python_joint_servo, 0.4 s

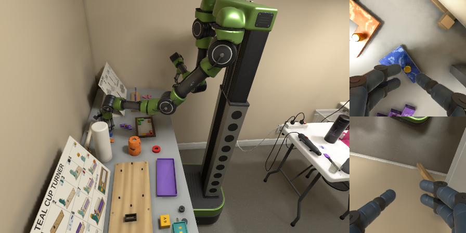R joints 63 -9 120 -42 -107 -102, 162 -531 969, 0 0 -100, 91 42 0, 34, tips 0 -26 145, 12 25 146, -12 25 146. L joints -14 30 55 28 -54 134, 668 30 884, 0 -1 -100, 64 -76 0, 20, tips 0 20 145, 12 -18 146, -12 -17 147. Torso joints 740. Base. Camera 347 1076 1726, -8 -82 -57, -100 5 8
right.servo_j([1.099, -0.149, 2.087, -0.733, -1.875, -1.787])
right.gripper.move(0.034)
right.move_thumb(0.000, -0.026, 0.145)
right.move_index(0.012, 0.025, 0.146)
right.move_middle(-0.012, 0.025, 0.146)
left.servo_j([-0.245, 0.518, 0.968, 0.490, -0.944, 2.336])
left.gripper.move(0.020)
left.move_thumb(0.000, 0.020, 0.145)
left.move_index(0.012, -0.018, 0.146)
left.move_middle(-0.012, -0.017, 0.147)
torso.move(0.740)
base.move(0.000, 0.000, 0.000)

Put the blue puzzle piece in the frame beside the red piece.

left.servo_j([-0.248, 0.532, 0.897, 0.498, -0.892, 2.307])
left.gripper.move(0.007)
left.move_thumb(0.000, 0.013, 0.145)
left.move_index(0.012, -0.010, 0.147)
left.move_middle(-0.012, -0.009, 0.147)
